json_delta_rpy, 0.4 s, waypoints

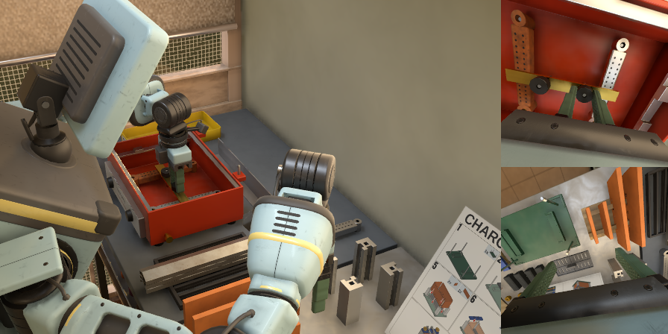R 477 -318 242, 0 0 -100, 0 100 0, 110. L 427 285 77, 1 1 -100, 8 -100 -1, 29. Base. Camera 107 -1007 943, 32 79 -53, 93 -37 0

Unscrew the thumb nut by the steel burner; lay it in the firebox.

{"right": {"position": {"x": -0.1, "y": -0.3, "z": -0.3}}, "left": {"position": {"x": -0.5, "y": -1.0, "z": -0.1}, "rotation": {"roll": -0.6, "pitch": 0.3, "yaw": 52.2}, "grip": 0.01}, "base": {"forward": 0.6, "left": -0.4, "turn_left": 0.0}}
